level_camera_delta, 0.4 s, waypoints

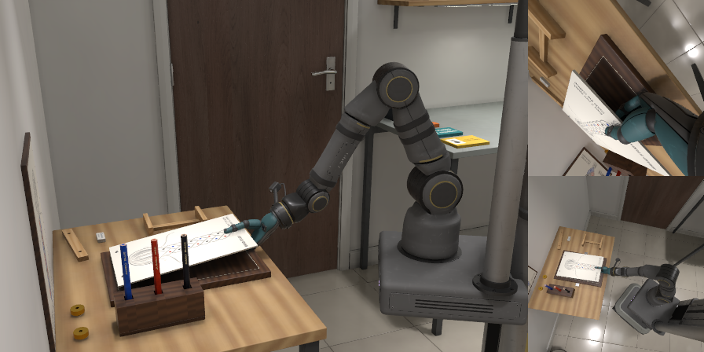R -90 548 1203, -92 -19 -34, -19 98 -5, 0, tips 13 34 104, 18 45 104, 4 45 105. Base. Camera 613, 0 32 95, 100 1 0

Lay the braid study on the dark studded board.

R499501499502500495500t500515494i499493497m500496499 B500500500
